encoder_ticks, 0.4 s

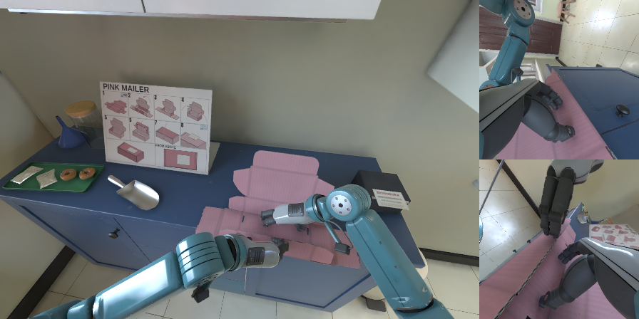R joints 29 16 -30 100 50 -79 -58, 454 -60 817, 22 1 -98, 1 100 1, 81, tips 14 -1 124, 19 95 125, 4 94 125. L joints 15 21 -51 128 11 -63 -44, 376 -3 852, 65 0 -76, 1 100 0, 50, tips 15 -14 125, 21 -79 125, 3 -79 124. Torso joints 302. Base. Head 10 44. Camera 149 15 1362, 71 13 -69, 18 -98 0
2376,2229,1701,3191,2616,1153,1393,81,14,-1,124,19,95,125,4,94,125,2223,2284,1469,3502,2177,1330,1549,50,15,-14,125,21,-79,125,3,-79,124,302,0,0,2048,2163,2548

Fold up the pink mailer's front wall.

2367,2230,1704,3165,2631,1170,1367,66,17,8,126,22,90,126,4,93,125,2290,2269,1498,3408,2297,1321,1542,51,15,-14,124,21,-80,125,3,-81,126,301,0,0,2048,2163,2548
